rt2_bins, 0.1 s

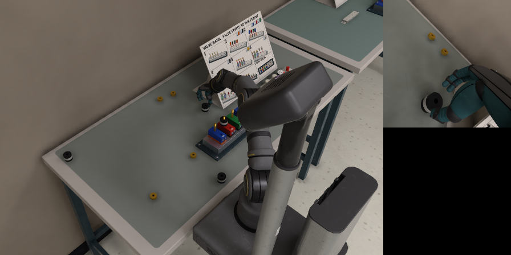R 586 -310 48, 0 0 -100, 99 -12 0, 43, tips 12 12 104, 20 67 105, 5 67 105. Base. Camera -266 627 1173, 49 -50 -71, -71 -71 0

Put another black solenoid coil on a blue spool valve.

0 127 128 123 128 128 128 119 128 128 128 128 128 128 128 128 128 128 128 128
